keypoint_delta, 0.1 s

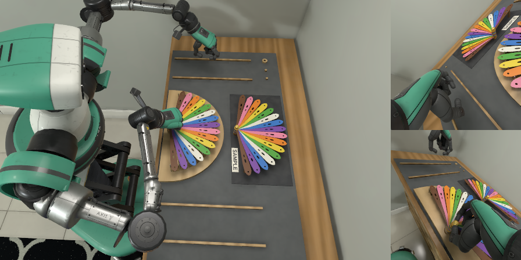R -101 887 578, -11 97 20, 89 0 46, 3, tips 18 33 107, 19 58 108, 6 44 68, -10 41 60, -22 40 54. L 39 841 872, 1 100 0, -95 1 30, 15, tips 18 -25 106, 17 -68 108, 6 -43 74, -10 -40 65, -22 -39 59. Base. Camera 1768, -1 85 53, 100 1 0

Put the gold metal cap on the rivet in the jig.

R500505500504501502496501498t500502499i501497498m500500500r500500500l501500501 L500500500496500501504500499t500500500i500500500m500500500r500500500l501500499 B500500500
